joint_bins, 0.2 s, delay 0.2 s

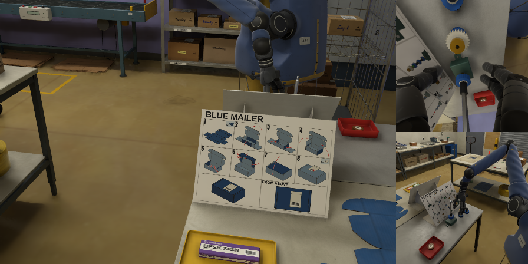R joints 25 124 -36 136 -44 16 12, 450 -555 874, 26 18 -95, -42 90 5, 88, tips 0 -56 177, 15 55 178, -15 54 178. Torso joints 500. Base. Camera 1492 -1712 1529, -72 52 -47, 57 82 2

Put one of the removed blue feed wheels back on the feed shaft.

139 139 103 127 135 133 110 148 128 128 128 128 128 128 128 128 128 128 128 128 128
